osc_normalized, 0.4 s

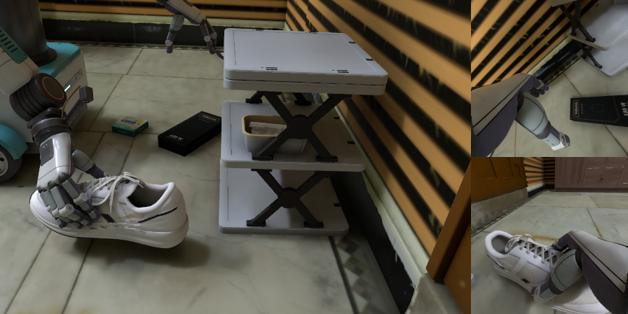R 289 -384 94, 62 -7 -78, -10 -100 0, 74, tips 15 -2 123, 22 86 123, 4 89 123, -12 90 119, -28 98 100. L 419 108 228, 0 0 -100, -100 0 0, 93, tips 15 10 122, 21 -103 119, 4 -105 123, -13 -106 119, -28 -102 98. Camera 494 -940 528, 5 86 -52, 100 -3 5

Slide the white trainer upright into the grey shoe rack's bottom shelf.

[0.041, 0.052, -0.001, 0.006, 0.009, 0.021, -0.28, 0.000, 0.000, 0.000, 0.000, 0.000, 0.000, 0.000, 0.000, 0.000, 0.000, 0.000, 0.000, 0.000, 0.000, 0.000, 0.000, 0.000, 0.000, 0.000, 0.000, 0.000, -1.00, 0.000, 0.000, 0.000, 0.000, 0.000, 0.000, 0.000, 0.000, 0.000, 0.000, 0.000, 0.000, 0.000, 0.000, 0.000]
